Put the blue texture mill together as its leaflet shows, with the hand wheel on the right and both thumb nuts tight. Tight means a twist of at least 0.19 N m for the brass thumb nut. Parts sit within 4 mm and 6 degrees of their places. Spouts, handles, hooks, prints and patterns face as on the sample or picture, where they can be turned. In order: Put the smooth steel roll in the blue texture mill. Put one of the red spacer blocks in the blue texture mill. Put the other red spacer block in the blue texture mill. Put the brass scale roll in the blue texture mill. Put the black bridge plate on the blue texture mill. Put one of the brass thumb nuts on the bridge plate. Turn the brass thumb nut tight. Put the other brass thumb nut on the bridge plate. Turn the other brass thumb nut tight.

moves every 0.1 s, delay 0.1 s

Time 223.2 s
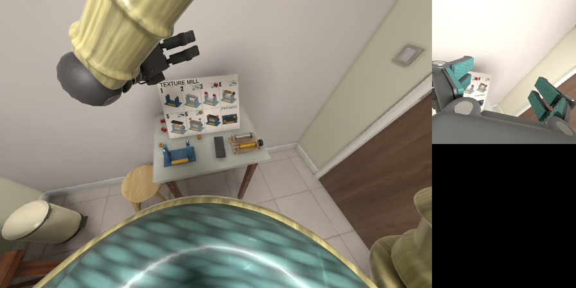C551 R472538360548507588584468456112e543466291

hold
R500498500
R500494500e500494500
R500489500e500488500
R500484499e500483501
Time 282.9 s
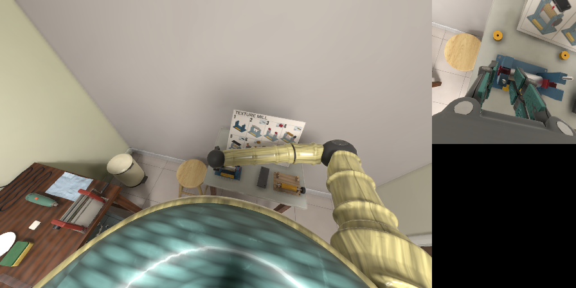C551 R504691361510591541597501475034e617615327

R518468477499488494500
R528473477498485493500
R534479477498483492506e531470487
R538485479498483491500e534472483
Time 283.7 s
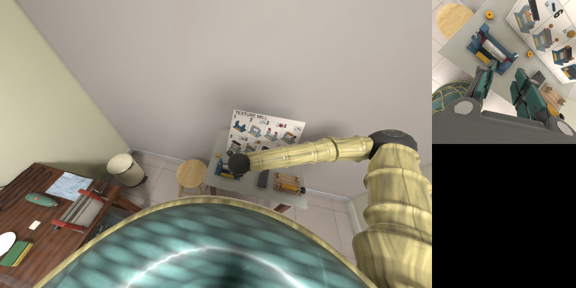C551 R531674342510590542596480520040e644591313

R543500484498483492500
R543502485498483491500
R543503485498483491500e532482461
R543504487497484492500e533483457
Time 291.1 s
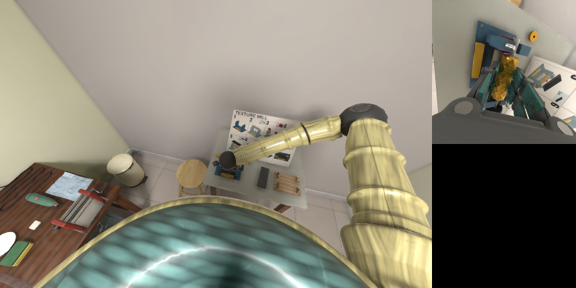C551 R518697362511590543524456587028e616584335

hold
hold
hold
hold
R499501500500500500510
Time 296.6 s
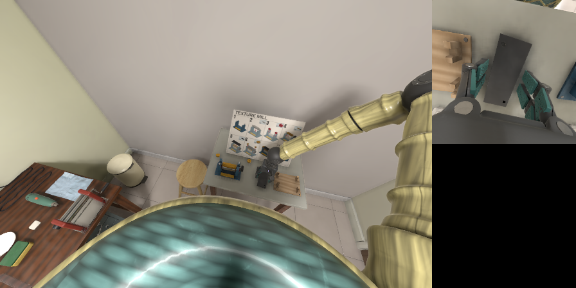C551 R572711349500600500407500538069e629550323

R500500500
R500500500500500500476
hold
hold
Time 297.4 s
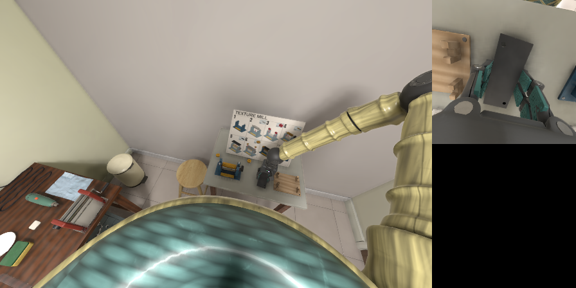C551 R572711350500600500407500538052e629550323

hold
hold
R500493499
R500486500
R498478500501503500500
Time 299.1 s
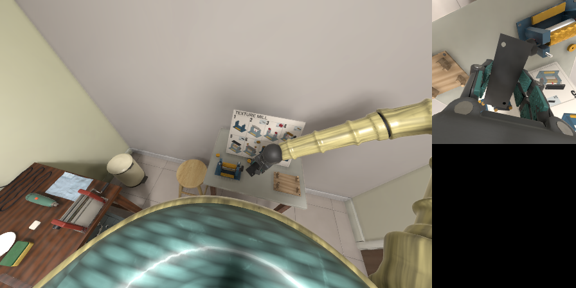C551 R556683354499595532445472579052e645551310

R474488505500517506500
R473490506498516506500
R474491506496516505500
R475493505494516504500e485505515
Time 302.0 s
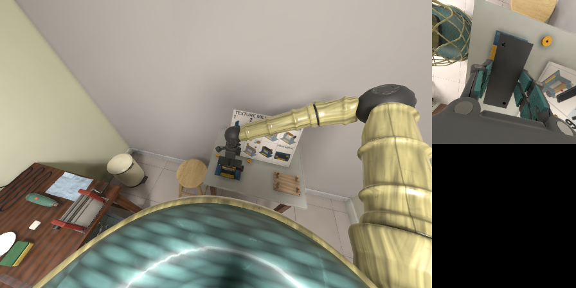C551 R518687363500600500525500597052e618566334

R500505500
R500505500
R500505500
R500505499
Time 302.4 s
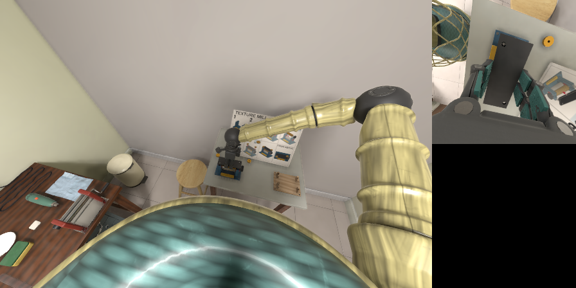C551 R518689363500600500525500597052e617568334

R499505499
R499504500
R500504500
R500504500
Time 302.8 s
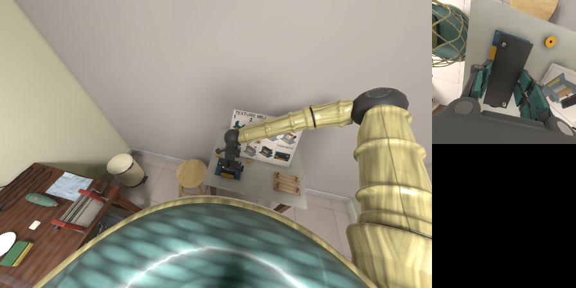C551 R518692363500600500525500597052e617569334

hold
hold
R500499500
hold
hold
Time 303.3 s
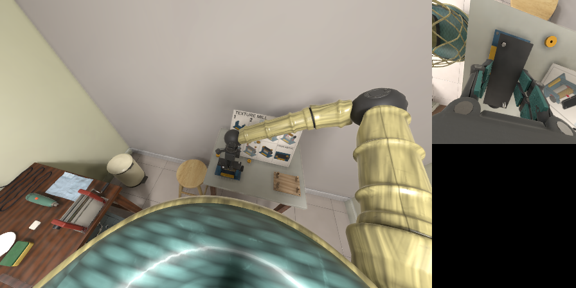C551 R518692363500600500525500597052e617569334

hold
R500500500500500500510
hold
hold
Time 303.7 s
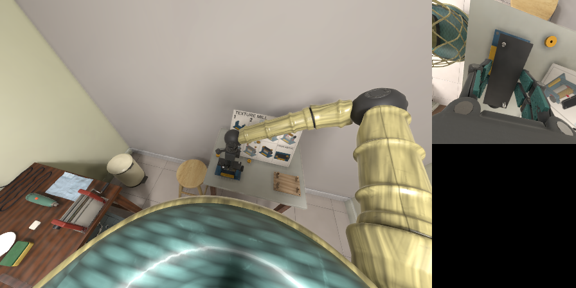C551 R518692363499600500525500597062e617569334

hold
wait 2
R500493500
R500485500
R498479502501499500500
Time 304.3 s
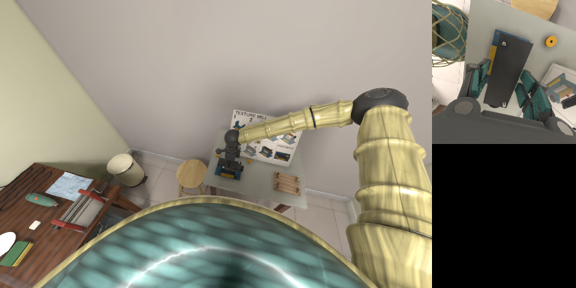C551 R519690363500600500525500597062e617567334

R495477506502497500500
R491481515506493501500
R487489522509490502500
R485495527511487502500
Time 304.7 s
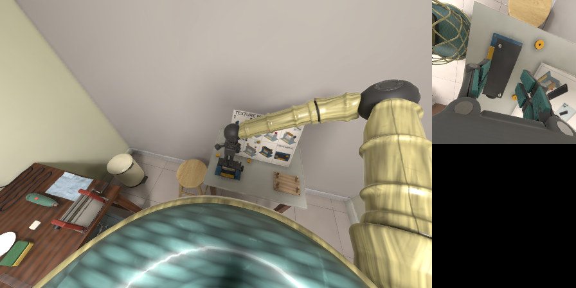C551 R516681367498600507518494598062e616562334

R483499530512486501479
R480505533509484500500
R479511535504483498500e473511514
R481517532497484496500e470515515
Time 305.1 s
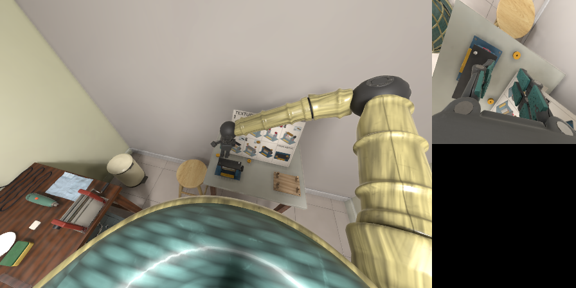C551 R508682381495598519496481598041e608563339

R485522526492485495500
R489525518489486496500
R492525512490488496500
R496525506493492497500
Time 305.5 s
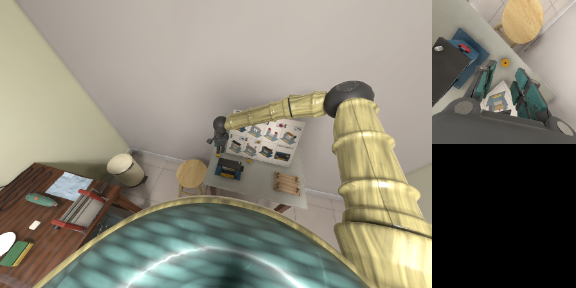C551 R502692391498600505473494596041e596573344

R497524503496495499500
R499521501
R500517500
R501510500
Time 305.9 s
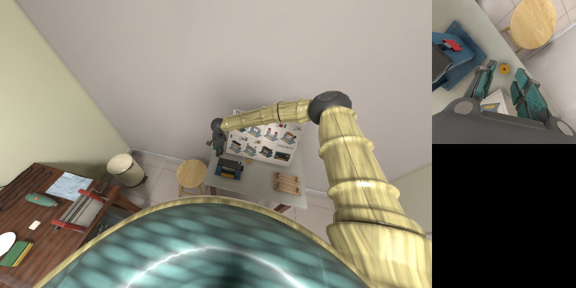C551 R501702392500600500467500594041e592580345

hold
hold
hold
R499500500
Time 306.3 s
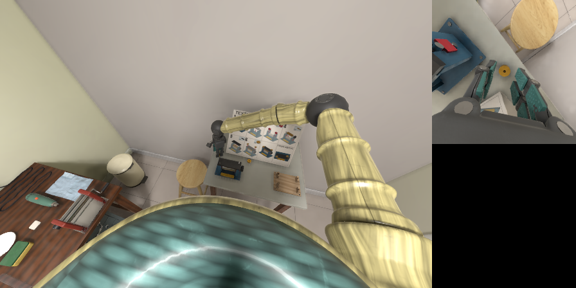C551 R501704392500600500467500594041e592580345

hold
hold
hold
R500504500
R500509500500501500500
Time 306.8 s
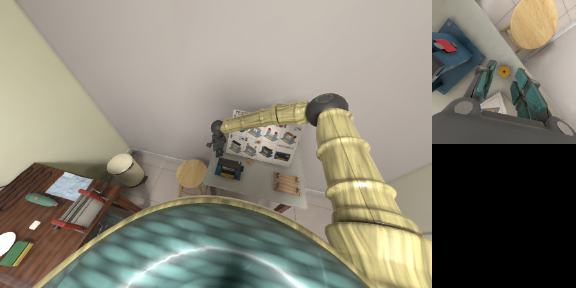C551 R501704392500600500467500595041e591581346

R499514500
R499516501500501500500
R500514501
R500511500
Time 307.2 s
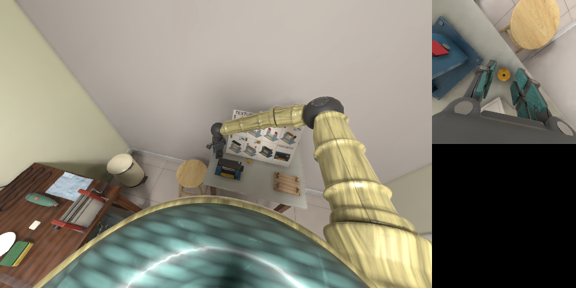C551 R501710393500600500469500595041e590585346

R500506499
hold
hold
R500499500500500500478
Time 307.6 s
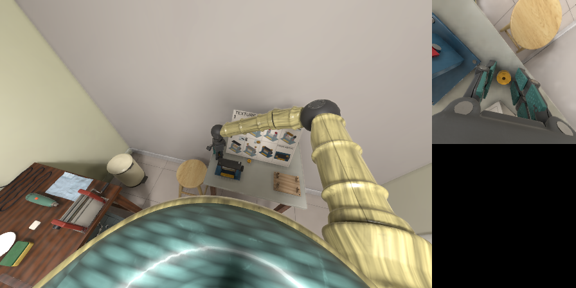C551 R501712392500600500469500595041e589586346

hold
hold
hold
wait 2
R500494500
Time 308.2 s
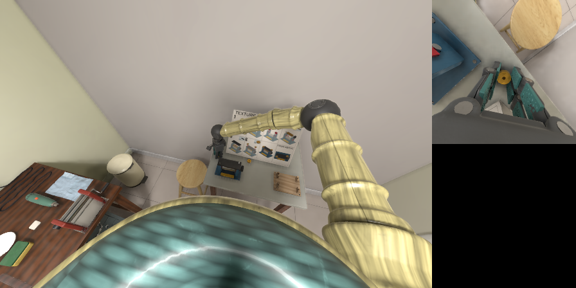C551 R501712392500600500469500595024e590586346

R500487500
R500476499502497500500
R500469497505494501500
R500464495509491502500
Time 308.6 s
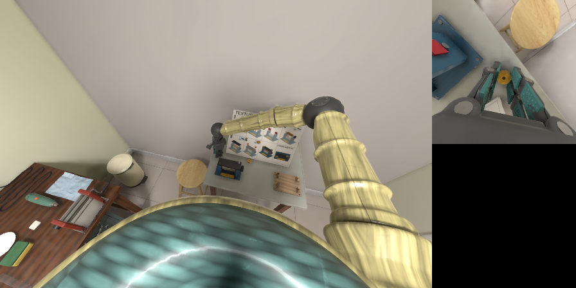C551 R501705392499600503466497594024e592579345

R500463492511489503500
R501461487511488502500
R502460482509487501500e518468491
R501460476504486499500e514468491
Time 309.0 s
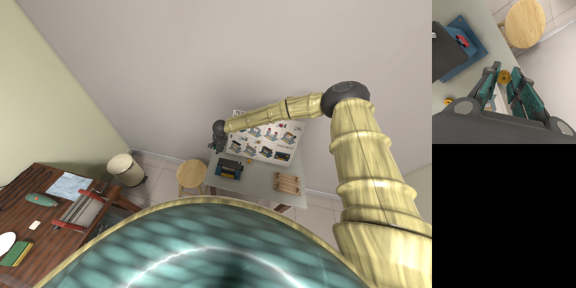C551 R501688388495598518451481585024e600563342

R502462471498486497500e509469492
R502469468493487495500e504474494
R502475468490488494500
R502483468488489495500
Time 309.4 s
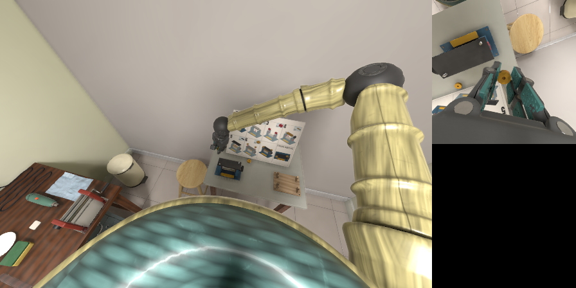C551 R502673375496599514434487574024e604551339

R502491469489490496500
R502501475492493497500
R501509482496496498500
R500512491
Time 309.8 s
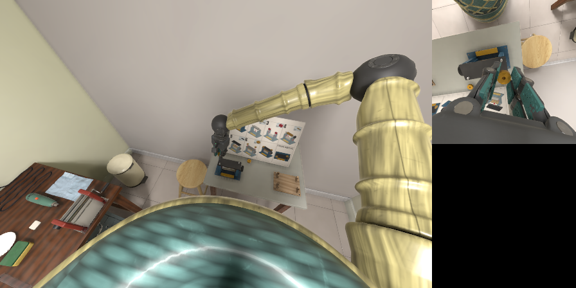C551 R503671363500600501425499566024e603550339

R500512498499500500500
R500510500
R500509500
R500505500
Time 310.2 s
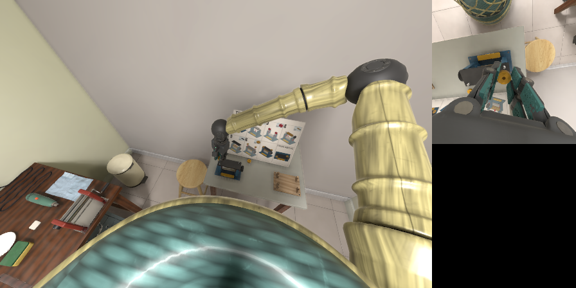C551 R504676362500600500424500565024e603553339

hold
hold
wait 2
R499500500
hold
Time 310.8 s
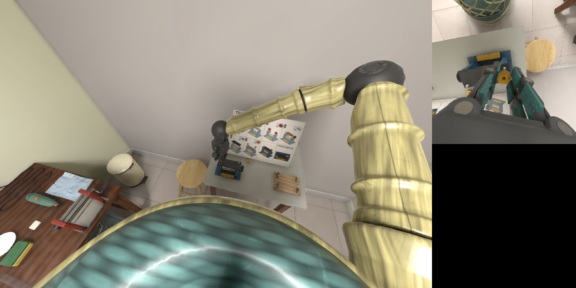C551 R504677362500600500424500565024e602554340

hold
hold
R500504500
R500510499
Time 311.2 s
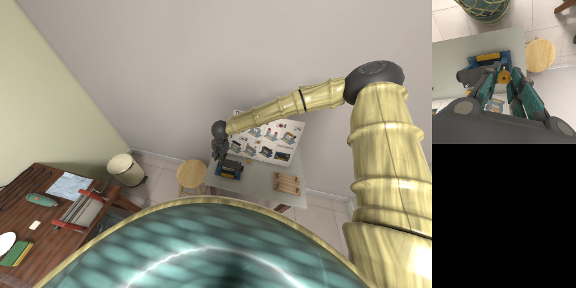C551 R503677362500600500424500565024e602554340

R499515499
R499516500
R500515500
R500511500501500500500
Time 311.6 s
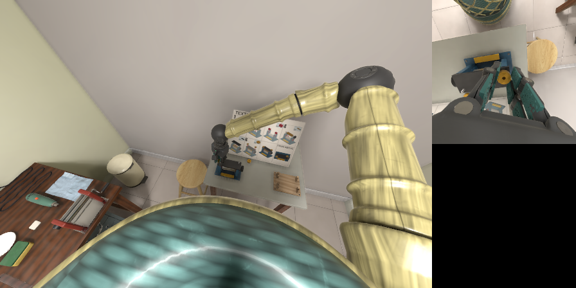C551 R503684362501600500424500565024e601558341

R499508500
R499506500
R500504500
R499503500
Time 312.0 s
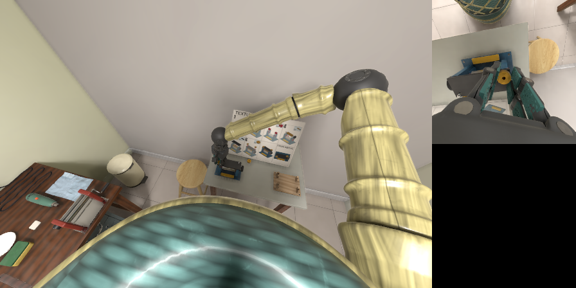C551 R503687362501600501424500565024e600560342

hold
hold
R500502500500511501492
R500501500500524501500
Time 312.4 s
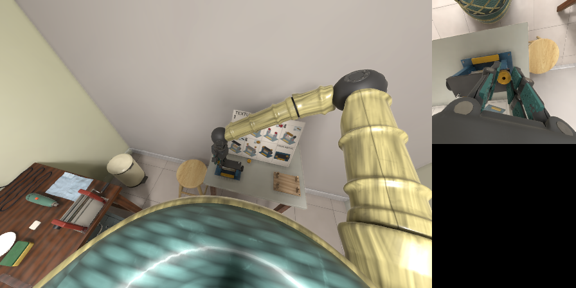C551 R503687362500600501428500570024e600560342

R500500500500537501500e507507498
R500500500500547501500
R500500499501551501500
R500500499501552500500
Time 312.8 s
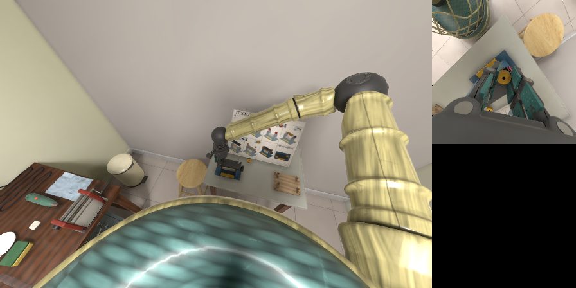C551 R503686362500600500485500599024e602562341

R500500499501552500500
R500500499501552500500e507508498
R500500499501552500500
R500500499501552500500
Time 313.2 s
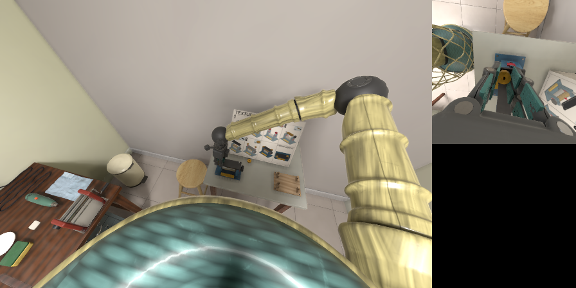C551 R503686362500600500559500581024e604564340

R500500499501552500500
R500500499501552500500
R500500499500552500500
R500500499500552500500e504507499
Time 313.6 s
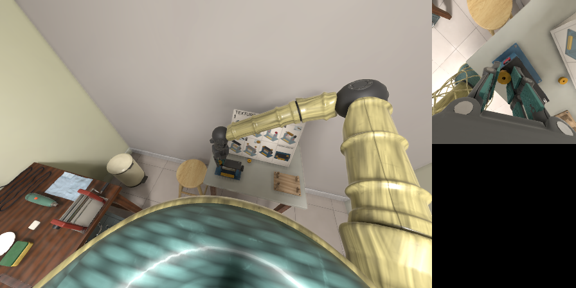C551 R503686362499600500599501515024e605566340

R500500499500552499500
R500500499500552500500e506510498
R499500499500552500500
R499500499500552500500
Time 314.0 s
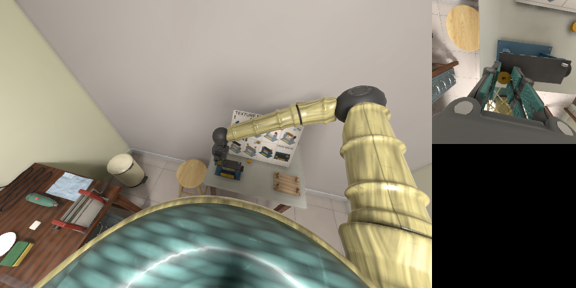C551 R504687362499600500581501441024e608571339

R499500499500550500500
R499500499500545500500
R499500499500535500511
R499500499499518500500
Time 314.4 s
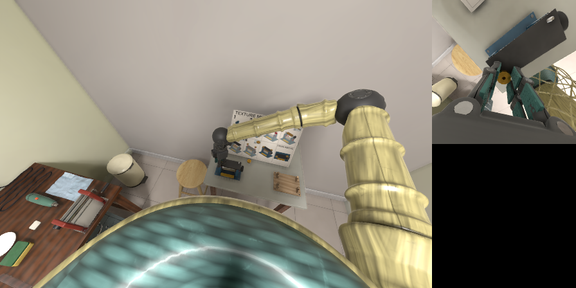C551 R504687362499600501528501404024e609573339

R499500499500502500500
R500500500500489500500e500502501
R500499500500478500500
R501499501500465500500
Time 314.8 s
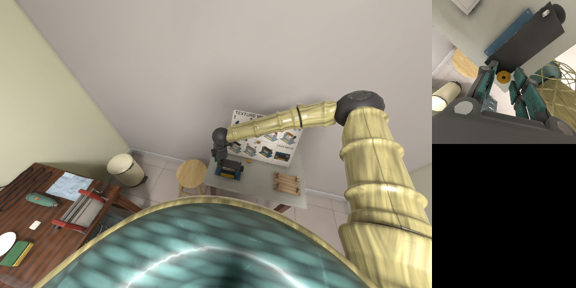C551 R503687362499600500540501408035e609574339

R500500500500455500500
R499500500500451500500
R499500500500450500500
R500499500500450500500e497493501
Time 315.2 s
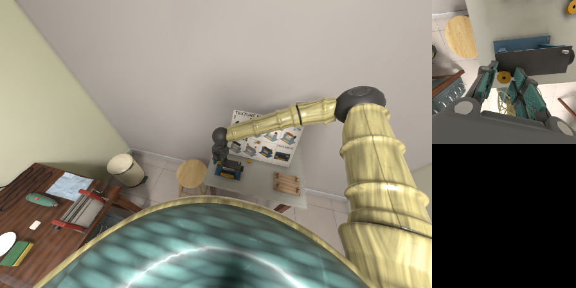C551 R503687362499600500590501456035e607570340

R500499500500450500500
R500500500500450500500
R500500500500450500500
R500500499500450500500
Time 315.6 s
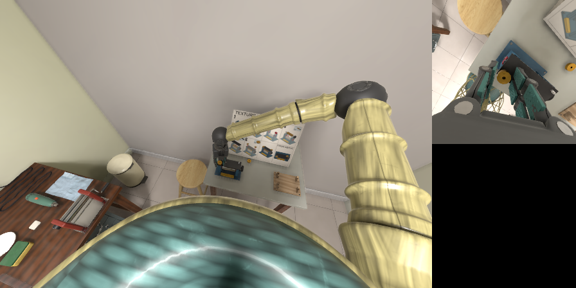C551 R504687362500600500596500530035e605566340

R500499499500449500500e497496501
R500500500500450500500
R499500500500450500500
R499500500500450500500
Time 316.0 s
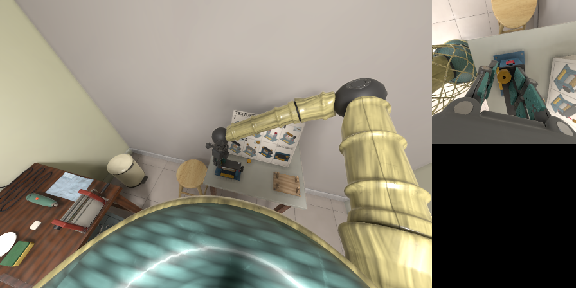C551 R503688362500600500549500587035e603565341

R500499500500450500500
R500500500500450500500
R500500500500450500500e499497500
R500500500500450500500
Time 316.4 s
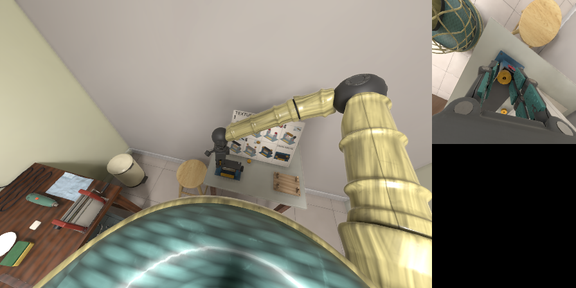C551 R503687362500600500476500597035e602562341

R500499500500450500500
R500499500500450500500
R499500499500450500500
R499500500500450500500
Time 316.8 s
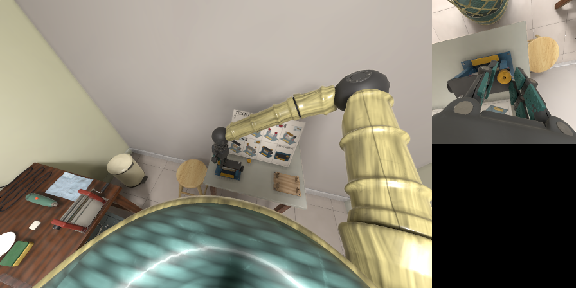C551 R503687362500600501416499554035e601560341

R500500500500450500500
R500500500500450500500e500500500
R500500500500450500500
R500500500500450500500
